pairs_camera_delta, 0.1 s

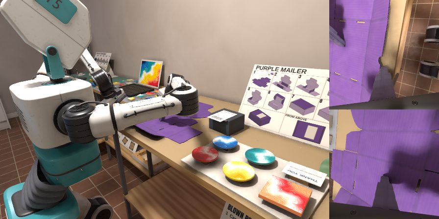R -15 48 1137, -25 69 68, 60 67 -45, 0. L -192 67 1069, 35 80 49, -49 60 -63, 0. Base. Camera 460, -8 -93 -35

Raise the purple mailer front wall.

R: position x=-2 y=+11 z=+2 rotation rx=-1.2 ry=-0.4 rz=+0.1 grip=+1 | L: position x=+20 y=-25 z=+7 rotation rx=-4.9 ry=-2.5 rz=-10.8 grip=+1 | base forward=+0 left=+0 turn_left=+0.0
